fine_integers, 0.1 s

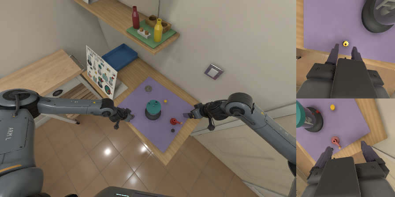R 455 -246 1065, 26 17 -95, 56 -83 0, 94. L 415 170 942, 29 -18 -94, -53 -85 0, 42. Base. Camera 221 8 1683, 43 6 -90, 13 -99 0
45504,-24632,106534,-28847,-8803,-4601,9400,41486,16982,94161,28858,-8334,5046,4233,0,0,0

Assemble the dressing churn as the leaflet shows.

45510,-24635,106535,-28848,-8803,-4601,9400,41541,16873,93914,29003,-7970,5072,4233,0,25,-3
